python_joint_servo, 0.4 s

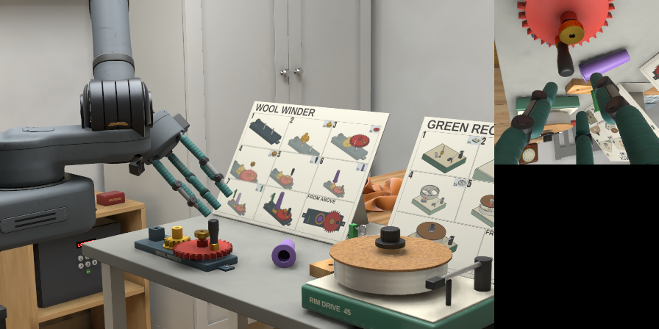R joints 28 -86 30 135 -67 60 119, 442 -24 128, 35 -60 -72, 59 74 -33, 49. Torso joints 750. Base. Camera -551 -1209 482, 66 73 -18, 74 -68 -2
arm.servo_j([0.486, -1.498, 0.528, 2.364, -1.174, 1.054, 2.074])
arm.gripper.move(0.049)
torso.move(0.750)
base.move(0.000, 0.000, 0.000)

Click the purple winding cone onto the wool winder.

arm.servo_j([0.585, -1.175, 0.434, 2.212, -1.001, 0.847, 1.646])
arm.gripper.move(0.057)
